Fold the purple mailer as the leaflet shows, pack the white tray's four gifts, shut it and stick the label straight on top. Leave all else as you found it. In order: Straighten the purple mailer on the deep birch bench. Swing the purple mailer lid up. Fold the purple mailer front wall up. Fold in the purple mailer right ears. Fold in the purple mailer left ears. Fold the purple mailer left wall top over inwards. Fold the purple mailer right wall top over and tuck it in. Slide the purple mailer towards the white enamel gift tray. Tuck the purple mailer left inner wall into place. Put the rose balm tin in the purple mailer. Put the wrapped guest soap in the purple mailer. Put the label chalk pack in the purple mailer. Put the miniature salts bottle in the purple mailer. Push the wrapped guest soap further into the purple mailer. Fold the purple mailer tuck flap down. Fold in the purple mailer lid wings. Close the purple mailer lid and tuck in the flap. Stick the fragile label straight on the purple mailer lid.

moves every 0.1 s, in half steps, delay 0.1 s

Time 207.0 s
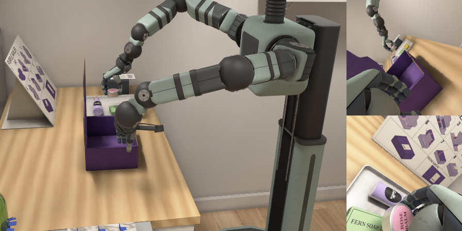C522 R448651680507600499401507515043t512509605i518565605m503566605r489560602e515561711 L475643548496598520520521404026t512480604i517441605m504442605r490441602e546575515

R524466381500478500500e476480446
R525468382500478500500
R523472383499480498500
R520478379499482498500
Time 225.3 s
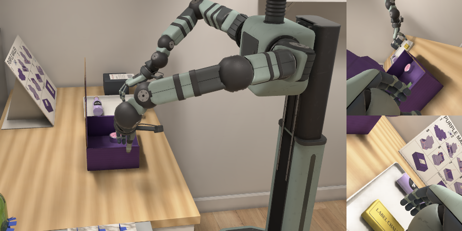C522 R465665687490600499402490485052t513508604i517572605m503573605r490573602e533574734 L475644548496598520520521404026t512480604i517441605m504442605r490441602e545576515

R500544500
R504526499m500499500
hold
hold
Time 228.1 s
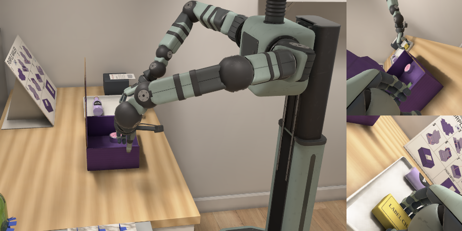C522 R465671687490599498402490485032t513515604i518559605m503559605r489559602e529576731 L475643548496598520520521404026t512480604i517441605m504442605r490441602e545576515

Ri500492498r500497499
hold
R502478499
R502442499
R506418481
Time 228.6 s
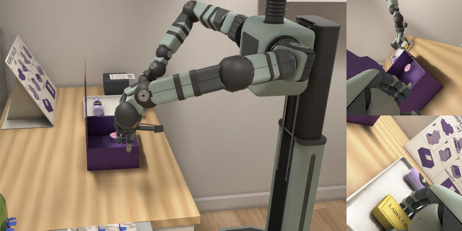C522 R465666687490599498402490485032t513514604i518559605m503558605r489558602e532574732 L475644548496598520520521404026t512480604i517441605m504442605r490441602e545576515

R513414449
R518426419500498500500
R519440396
R520454383502498499500e426446413
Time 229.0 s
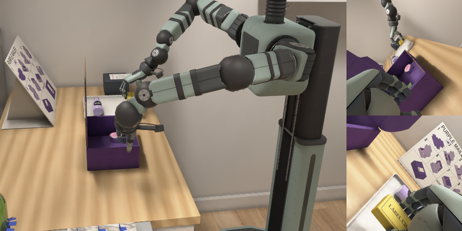C522 R467652675489599498402489484031t513514604i518559605m503558605r489558602e527564727 L475643548495598520520521404026t512480604i517441605m504442605r490441602e545576515

R517458378
R506466376500498500500
R486478376
R468490375
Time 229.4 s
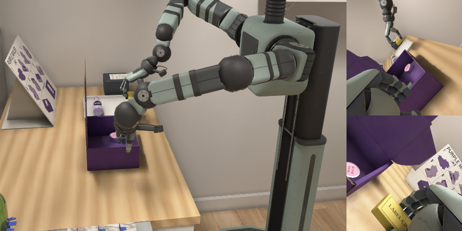C522 R469644649489599498402489483031t513514604i518559605m503558605r489558602e513554702 L475644548496598520520521404026t512480604i517441605m504442605r490441602e545576515

R458496378500500500500t499514498r500499500
R456498379e468516378
R456498382e477526387
R457512391
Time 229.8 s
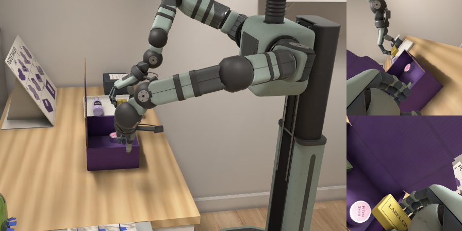C522 R459643623490599499402490483031t512514605i518558605m503559605r489559602e506556676 L475644548496598520520521404026t512480604i517441605m504442605r490441602e546575515

R460534408
R468556437498498501500
R476574470
R485580493r501497499
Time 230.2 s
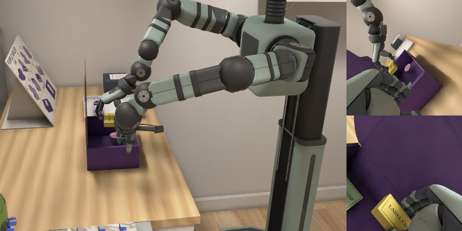C522 R451652605490599498402490482031t512514605i518558605m503559605r489559602e503567660 L475644548495598520520521404026t512480604i517441605m504442605r490441602e546575515

R490574502
R494562502
R500552503
R502536503
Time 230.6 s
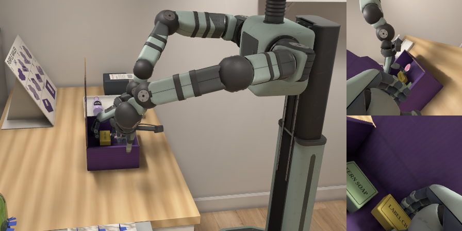C522 R449667605490599498402489482031t512514605i518558605m503559605r490558602e503577657 L475644548496598520520521404026t512480604i517441605m504442605r490441602e546575515

R502516503r500499500
hold
hold
hold
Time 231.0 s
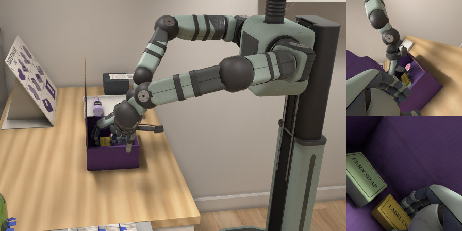C522 R449671605489599498402489482031t512514605i518558605m503559606r490559602e503579656 L475644548495598520520521404026t512480604i517441605m504442605r490441602e546575515

hold
R501498504
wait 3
Rt501507499i500497499m500498499
Rt499500500i500499500m500499500r500499500
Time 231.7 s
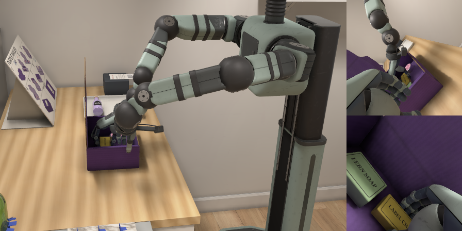C522 R449671605490599498402489482032t512514605i518559605m503559606r490559602e503579656 L475644548496598520520521404026t512480604i517441605m504442605r490441602e546575515

Rt500499500i500501500m500501500r500501500
hold
Rt500499500i500501500m500502500r500502500
Ri500501500m500502500r500502500
